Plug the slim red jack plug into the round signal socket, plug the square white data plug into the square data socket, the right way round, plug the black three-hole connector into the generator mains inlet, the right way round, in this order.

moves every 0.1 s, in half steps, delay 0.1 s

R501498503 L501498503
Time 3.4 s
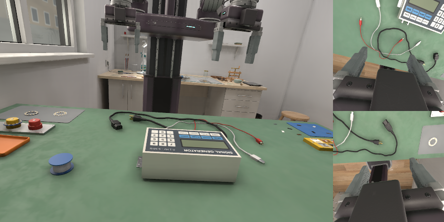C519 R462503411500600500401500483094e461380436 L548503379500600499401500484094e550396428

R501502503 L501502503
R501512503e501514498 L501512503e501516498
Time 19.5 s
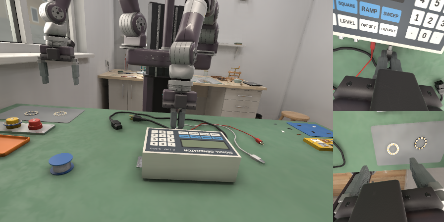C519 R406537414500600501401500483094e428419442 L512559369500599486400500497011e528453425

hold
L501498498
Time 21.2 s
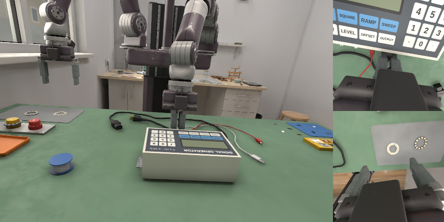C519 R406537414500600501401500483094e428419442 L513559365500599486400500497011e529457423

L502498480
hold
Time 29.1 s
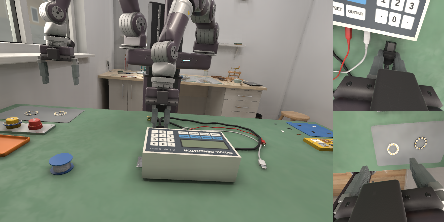C519 R406537413500600501401500483094e428419442 L500558372501598478400500496025e520452428

L500500491
L500500487
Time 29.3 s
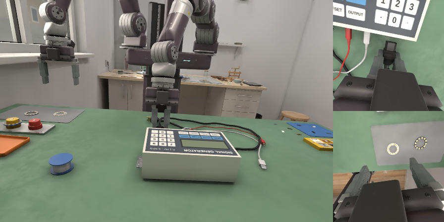C519 R406537414500600501401500483094e428419442 L500559371501598479400500496025e520453428

L502498488
L503494495
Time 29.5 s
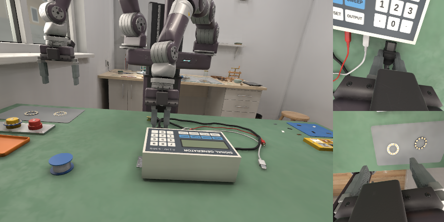C519 R406537413500600501401500483094e428419442 L500559369501598479400500496025e520455427

L502490496
L500492496
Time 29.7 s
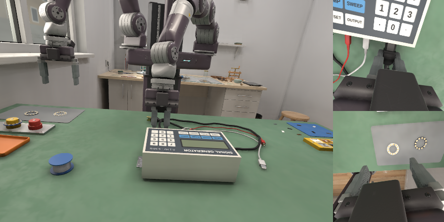C519 R406537413500600501401500483094e428419442 L500558369501598479400500496025e521454427

L501498494
hold
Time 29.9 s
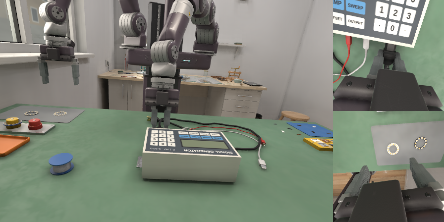C519 R406537414500600501401500483094e428419442 L500558368501598479400500496025e521455427

hold
hold
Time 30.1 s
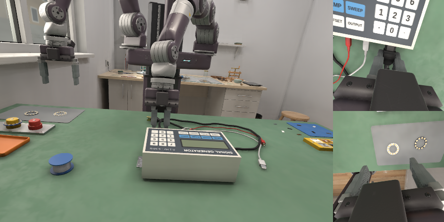C519 R406537414500600501401500483094e428419442 L500558368501598479400500496025e521455427

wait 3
L502498492
L502498483
